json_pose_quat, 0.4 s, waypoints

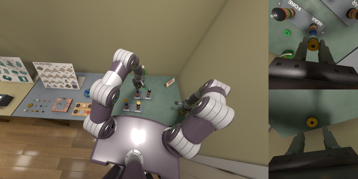R 365 -409 61, 1 -21 -98, 100 1 1, 49. L 468 61 188, 1 -1 -100, -50 87 -1, 31. Base. Camera 9 10 908, 51 10 -86, 18 -98 0
{"right": {"position": [0.365, -0.409, 0.061], "rotation": [0.078, 0.702, 0.705, -0.069], "gripper": 0.049}, "left": {"position": [0.468, 0.061, 0.188], "rotation": [0.002, -0.258, 0.966, -0.003], "gripper": 0.031}, "base": [0.000, 0.000, 0.000]}

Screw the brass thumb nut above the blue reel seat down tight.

{"right": {"position": [0.366, -0.409, 0.061]}, "left": {"position": [0.470, 0.062, 0.187], "rotation": [0.002, 0.198, 0.980, -0.001], "gripper": 0.029}}
